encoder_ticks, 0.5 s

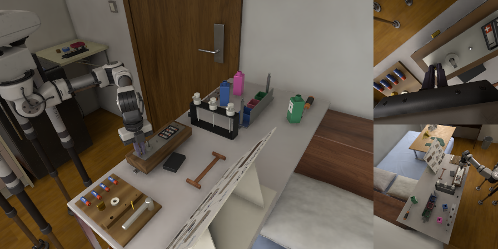R joints -63 90 83 115 87 96 164, 680 44 62, 0 0 -100, 59 81 0, 7. Torso joints 622. Base. Camera 1139 -515 679, -34 73 -59, 93 37 -7
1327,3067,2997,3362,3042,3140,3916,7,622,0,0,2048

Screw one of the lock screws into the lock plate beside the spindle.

1327,3072,3000,3361,3040,3137,3766,22,622,0,0,2048
